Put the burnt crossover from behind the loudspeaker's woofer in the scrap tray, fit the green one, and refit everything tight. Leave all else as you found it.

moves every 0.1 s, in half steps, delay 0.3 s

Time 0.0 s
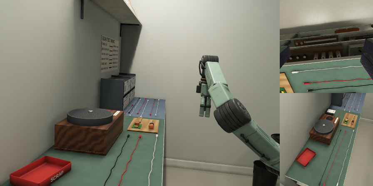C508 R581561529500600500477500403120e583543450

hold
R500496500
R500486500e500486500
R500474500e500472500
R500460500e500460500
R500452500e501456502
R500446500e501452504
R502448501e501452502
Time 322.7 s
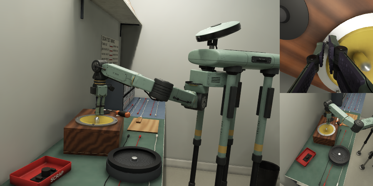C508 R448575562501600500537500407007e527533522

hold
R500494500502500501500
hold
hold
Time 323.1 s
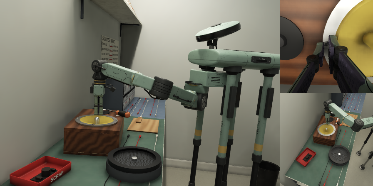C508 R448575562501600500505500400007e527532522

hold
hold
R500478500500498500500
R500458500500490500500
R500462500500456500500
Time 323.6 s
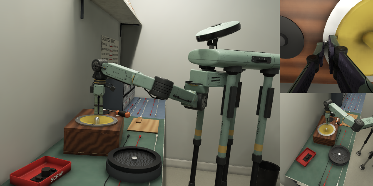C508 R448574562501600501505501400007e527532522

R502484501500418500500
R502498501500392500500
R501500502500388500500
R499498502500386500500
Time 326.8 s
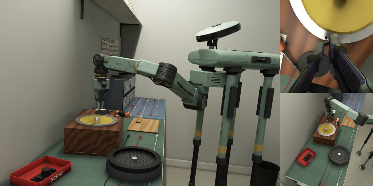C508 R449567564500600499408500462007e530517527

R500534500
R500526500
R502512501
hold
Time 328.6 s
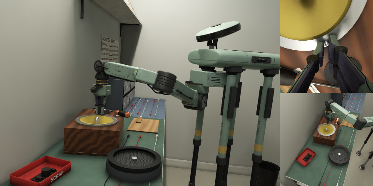C508 R451575564500600499421500561007e530527522

R498502493500620500500
R498502493500620500500
R495502495500620500500e503504497
R493502494500620500500
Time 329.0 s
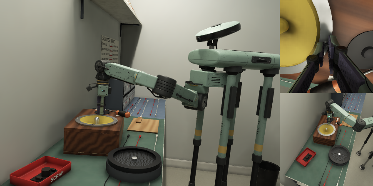C508 R452575562500600499492501600007e529532520

R493502496500618500500
R493502496502618501500
R492502498502618501500e499490504
R492502500500622500500e498486506
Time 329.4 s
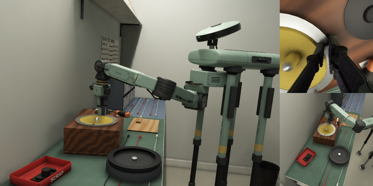C508 R451575561499600500562500579007e529533520

R491502502500620500500e495500505
R493502502500622500500e491510504
R493502504500618500500e497494505
R495502505500620500500
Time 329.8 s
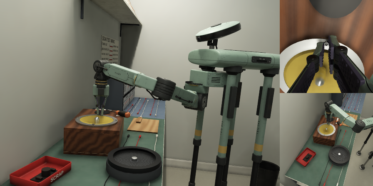C508 R450575560500600501600500496007e528533521

R494502507500620500500
R496502507500620500500
R498500506502612501500
R499498504502574501500
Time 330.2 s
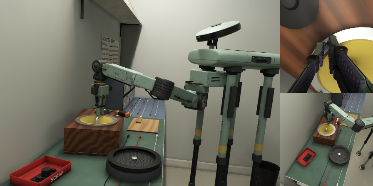C508 R449575561501600500572500430007e527533521

R499494502
hold
hold
R500500500500500500500
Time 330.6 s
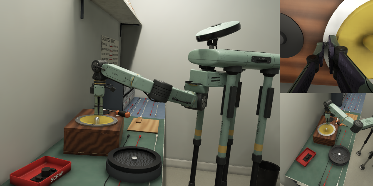C508 R448575562501600501507501400007e526536522

hold
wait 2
R500500500500500500508
hold
hold
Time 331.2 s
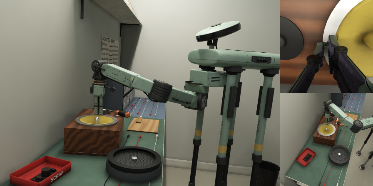C508 R448575562501600501504500400007e526536522

hold
hold
hold
R502462501499496502534e509460506
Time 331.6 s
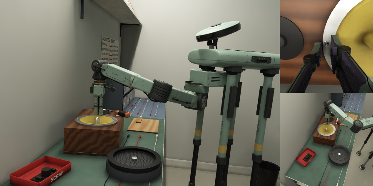C508 R448575562501600501504500400016e526536522

R506430500503488503500e516436509
R524434504510456509500
R540472507520422512500
R550496507528402512500
R552498508532400511500e580522443
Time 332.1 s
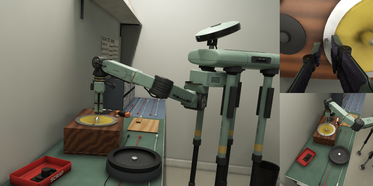C508 R449566562499600502511502401023e529527522

R551498510535400507500
R549500509539402502500
R549500509544406497500
R551500510547406494500
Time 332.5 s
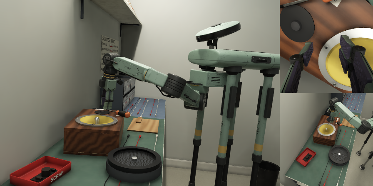C508 R459564564484598515569522431050e546530511

R553500510552406491500
R552500508553410489500
R550500507556412486500
R547500509556420484500
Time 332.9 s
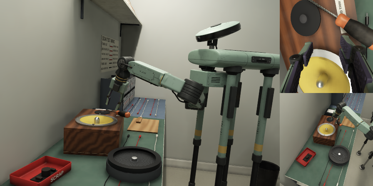C508 R469564566470591529595532497050e565533503

R539504509548436484500
R528510505537456487500
R514508502521478493500
hold
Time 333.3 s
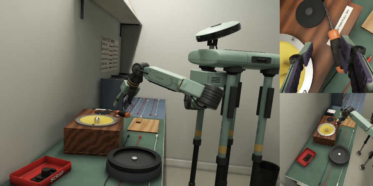C508 R479564568457580541579512561049e584537501

hold
hold
R503510497513500512500
R506518493526500526500
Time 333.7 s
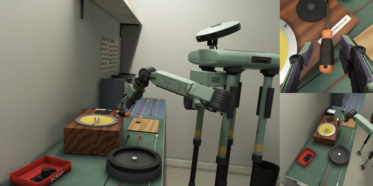C508 R482565568454577544569500572049e588539500

R511524489539500540500
R512524487545502547500
R514526487549502548500e580714555
R513524489545500547500e573682574
